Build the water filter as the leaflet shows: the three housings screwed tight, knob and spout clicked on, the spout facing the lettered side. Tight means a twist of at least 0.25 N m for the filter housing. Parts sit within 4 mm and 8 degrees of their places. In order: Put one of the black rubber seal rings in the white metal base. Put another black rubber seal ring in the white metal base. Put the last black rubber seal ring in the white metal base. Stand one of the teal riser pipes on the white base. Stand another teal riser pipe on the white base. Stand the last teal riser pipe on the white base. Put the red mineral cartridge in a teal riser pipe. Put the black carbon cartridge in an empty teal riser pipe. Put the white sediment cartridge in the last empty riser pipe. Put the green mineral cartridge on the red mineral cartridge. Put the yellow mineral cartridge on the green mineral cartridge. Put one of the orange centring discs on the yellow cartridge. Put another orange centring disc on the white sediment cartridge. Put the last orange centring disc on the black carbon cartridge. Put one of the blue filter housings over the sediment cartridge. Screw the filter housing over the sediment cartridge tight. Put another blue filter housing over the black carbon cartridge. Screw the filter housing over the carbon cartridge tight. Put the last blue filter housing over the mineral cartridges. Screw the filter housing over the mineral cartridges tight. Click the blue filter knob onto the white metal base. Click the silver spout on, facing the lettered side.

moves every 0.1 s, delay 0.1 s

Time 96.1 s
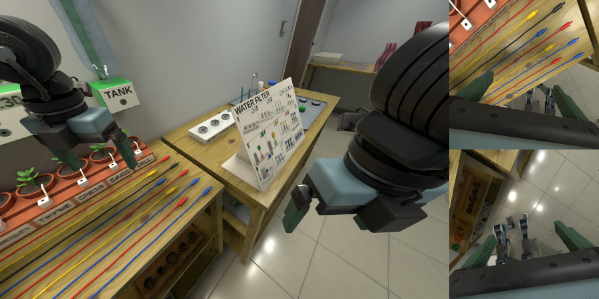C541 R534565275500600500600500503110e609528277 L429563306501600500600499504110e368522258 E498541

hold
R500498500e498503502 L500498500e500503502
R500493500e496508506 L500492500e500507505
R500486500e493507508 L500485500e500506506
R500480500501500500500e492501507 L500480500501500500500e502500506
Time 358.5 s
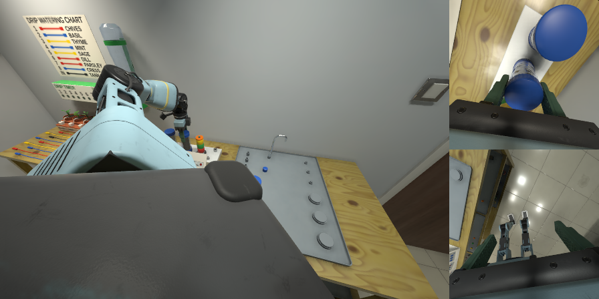C540 R567570213500600500540500408110e594550150 L439623422499600501509499600057e422535354 E566539

L503501500499553500500
L502501500498553500500
L502501499498553500500
L502501499498552500500
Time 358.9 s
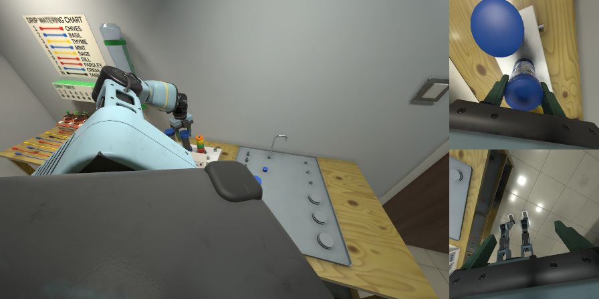C540 R567570213500600500540500408110e594550150 L439623422500600501578499563057e421536354 E566539

L502501499499542501500
L501501499499530501512
L501501499499517501500
hold
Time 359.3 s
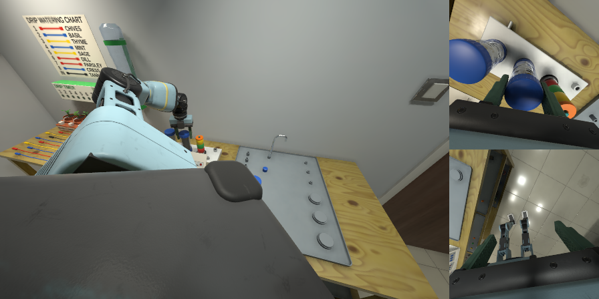C540 R567570213500600500540500408110e594550150 L439623422501600501600499506064e421537353 E566539

hold
L500500500500496500500
L500500500500479500500e499502500
L500500500500460500500
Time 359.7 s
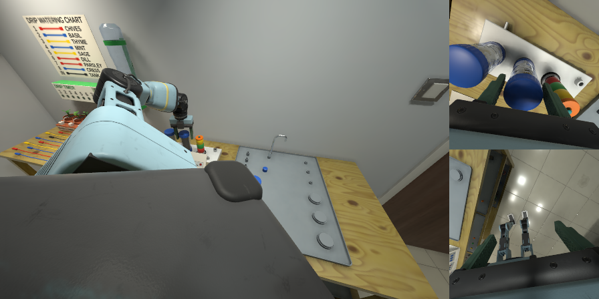C540 R567570213500600500540500408110e593550150 L439623422500600500600500502069e421537354 E566539

L500500500501451500500
L500500500501449500500
L500499500500449500500
L500500500500450500500
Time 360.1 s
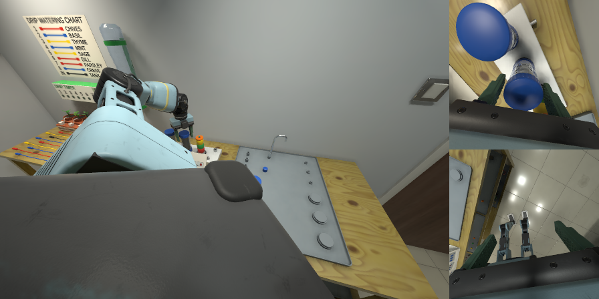C540 R567570213500600500540500408110e593550150 L440623422500600501576500565069e421537354 E566539

L500501500501450500500
L500500500501449500500e500499500
L500499500500449500500
L500500500500450500500
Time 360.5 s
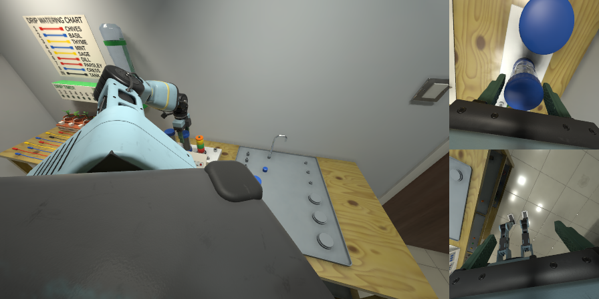C540 R567570213500600500540500408110e593550150 L439623422500600500510500600069e422536354 E566539

L500500500501450500500
L500500500501450500500
L500500500500449500500
L500500500500449500500
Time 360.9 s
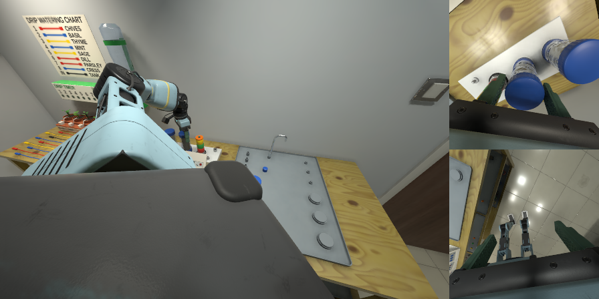C540 R567570213500600500540500408110e593550150 L439623422500600500438500579069e423534354 E566539

L500500500501450501500e500499500
L500499500501450501500
L500500500500449500500
L500500500500449500500
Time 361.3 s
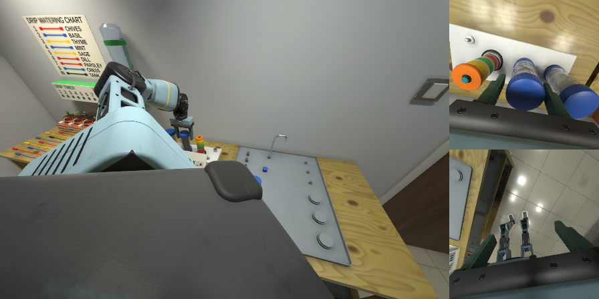C540 R567570213500600500540500408110e594550150 L440623422500600500401499514069e424534354 E566539

L500500500501450500500
L500500500501450500500
L500500500500450500500
L500500500500450500500
